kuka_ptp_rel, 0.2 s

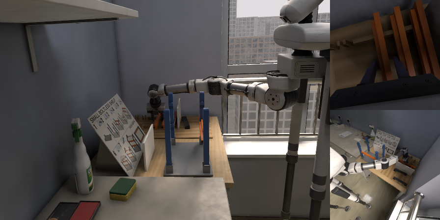R joints 50 91 -101 45 -106 81 87, 851 -421 36, 1 -42 -91, -100 -1 0, 45. Torso joints 673. Base. Camera 596 1189 579, 12 -95 -28, -99 -11 -5

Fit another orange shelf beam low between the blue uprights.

GRIP(14.2)
